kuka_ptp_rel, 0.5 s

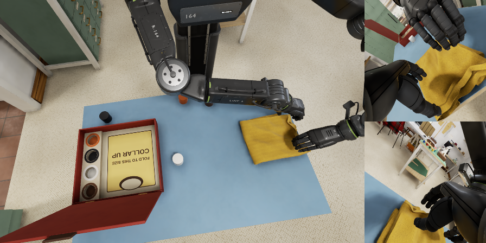R joints 65 -7 -92 73 70 -40 -7, 408 261 896, 1 14 -99, 7 99 14, 30, tips 13 18 104, 18 60 105, 3 60 105, -10 61 102, -23 63 92. L joints 67 55 -88 68 126 -64 -92, 516 307 870, 0 -4 -100, -2 100 -4, 66, tips 13 0 105, 18 -79 105, 3 -78 105, -10 -79 102, -23 -80 90. Torso joints 769. Base. Camera 672 -136 1529, -40 1 -91, 12 99 -4

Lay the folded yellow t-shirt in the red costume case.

R: PTP_REL {A1 0.03, A2 -0.03, A3 0.01, A4 0.01, A5 -0.02, A6 -0.04, A7 0.05}
L: PTP_REL {A1 3.96, A2 0.43, A3 -1.94, A4 3.69, A5 -1.89, A6 0.23, A7 5.04}
